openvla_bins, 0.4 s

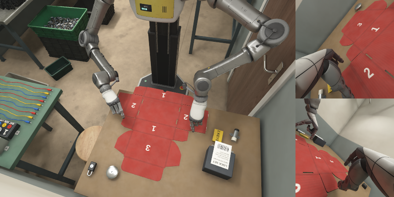R -144 85 1009, 35 87 36, 33 24 -91, 35, tips 13 15 134, 16 86 135, 7 47 80, -11 43 72. L 255 112 974, 28 44 85, 33 -88 35, 73, tips 9 10 133, 16 -110 135, 7 -47 80, -11 -43 72. Base. Camera 1808, -7 -53 -84

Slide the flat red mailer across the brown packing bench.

127 126 128 128 128 128 87 128 128 128 128 128 128 128 128 128 128 128 128 127 127 128 128 128 128 179 128 128 128 128 128 128 128 128 128 128 128 128 128 128 128
